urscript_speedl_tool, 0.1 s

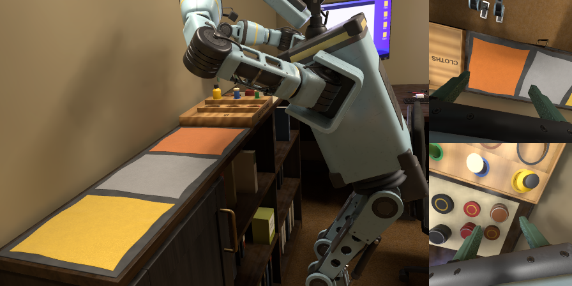R 26 318 1791, 0 100 0, -99 0 -16, 69. L -30 170 1247, 0 100 0, -37 0 -93, 110. Base. Camera 429, -3 33 94, 100 10 0

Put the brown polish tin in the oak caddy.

speedl(in_tool([-0.004, -0.008, 0.147, 0.00, 0.00, 0.00]), a=5) # right
rq_move(94) # right
speedl(in_tool([0.000, 0.000, 0.000, 0.00, 0.00, 0.00]), a=5) # left
rq_move(0) # left
set_base([0.000, 0.000, 0.00])
